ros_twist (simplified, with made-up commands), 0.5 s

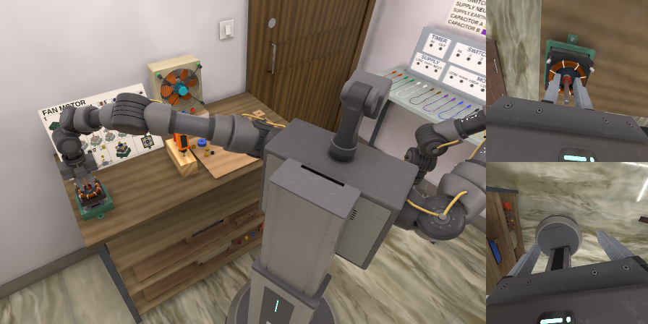R 342 -180 914, 0 0 -100, 0 -100 0, 110. L -284 760 930, 0 1 -100, 93 -37 0, 26. Base. Camera -587 -133 1762, 61 42 -67, 58 -81 2

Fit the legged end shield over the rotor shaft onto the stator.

right_twist: {linear: {x: 0.000, y: 0.000, z: 0.000}, angular: {x: 0.00, y: 0.00, z: 0.00}}
right_gripper: {position: 0.110}
left_twist: {linear: {x: 0.011, y: 0.001, z: 0.112}, angular: {x: 0.00, y: 0.00, z: -0.01}}
left_gripper: {position: 0.026}
cmd_vel: {linear: {x: 0.000, y: 0.000}, angular: {z: 0.000}}
